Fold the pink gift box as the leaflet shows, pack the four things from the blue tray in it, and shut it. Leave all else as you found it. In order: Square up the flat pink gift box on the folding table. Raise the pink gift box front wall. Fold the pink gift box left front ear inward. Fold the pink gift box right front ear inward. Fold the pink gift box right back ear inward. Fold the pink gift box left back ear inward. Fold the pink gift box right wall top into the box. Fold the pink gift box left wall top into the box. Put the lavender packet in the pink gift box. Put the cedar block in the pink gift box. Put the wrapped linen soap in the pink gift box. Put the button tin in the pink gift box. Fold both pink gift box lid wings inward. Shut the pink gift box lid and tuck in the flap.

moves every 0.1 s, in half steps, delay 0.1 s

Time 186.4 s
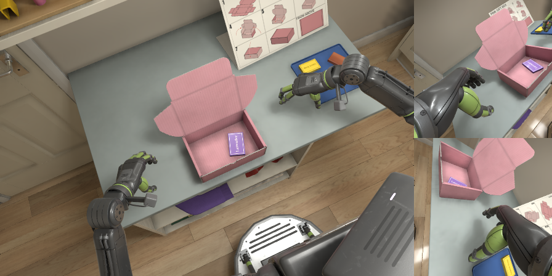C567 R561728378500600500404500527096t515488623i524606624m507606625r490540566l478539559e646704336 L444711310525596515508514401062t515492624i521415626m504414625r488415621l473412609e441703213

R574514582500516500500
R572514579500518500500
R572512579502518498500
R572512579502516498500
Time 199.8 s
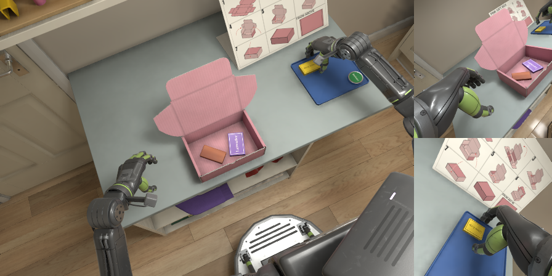C567 R577738420500600500459500591062t515508625i524586626m506586625r490540566l478539560e636705341 L444711310525596515508514401062t515492624i521415626m504414625r488415621l473412609e441703213

R491544518
R494542510
R500528500
R504512490
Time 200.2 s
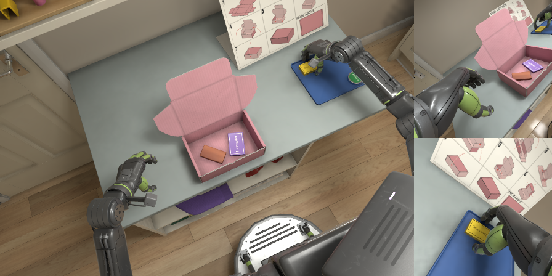C567 R576747423500600500459500591062t515508625i524586626m506586625r490540566l478539560e633707341 L444711310525596515508514401062t515492624i521415626m504414625r488415621l473412609e441703213

R509500484
R509498482
R509500482
R509498484
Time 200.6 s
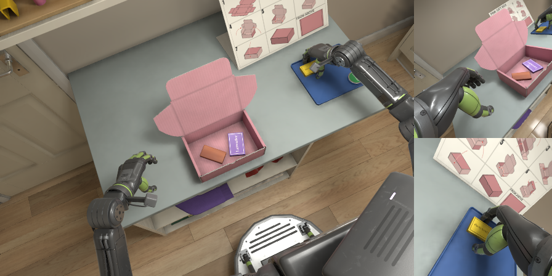C567 R577748420500600500459500591062t515508625i524586626m506586625r490540566l478539560e636708339 L444711310525596515508514401062t515492624i521415626m504414625r488415621l473412609e441703212

R506502490
R500504500
R498508506
R500512504
